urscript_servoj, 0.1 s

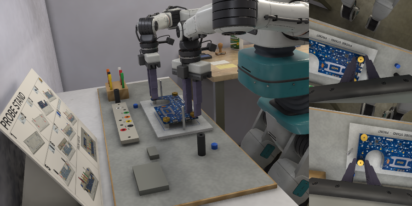R joints 86 32 -86 100 87 -92 62, 458 -122 65, 0 0 -100, -9 100 0, 29. L joints 104 31 -106 121 -84 76 -61, 352 95 66, 0 0 -100, -52 85 0, 29. Torso joints 309. Base. Camera 550 1031 461, -7 -93 -35, -99 11 -9
servoj([1.4954, 0.5646, -1.5048, 1.7381, 1.5108, -1.6046, 1.0832]) # right
rq_move(196) # right
servoj([1.8151, 0.5427, -1.8573, 2.1069, -1.4675, 1.3344, -1.0675]) # left
rq_move(196) # left
set_torso([0.309])
set_base([0.000, 0.000, 0.0000])

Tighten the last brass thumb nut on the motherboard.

servoj([1.5022, 0.5655, -1.5154, 1.7347, 1.5174, -1.5958, 0.5651]) # right
servoj([1.8349, 0.5404, -1.8809, 2.1094, -1.4604, 1.3109, -0.5549]) # left
set_base([0.000, 0.000, -0.0005])
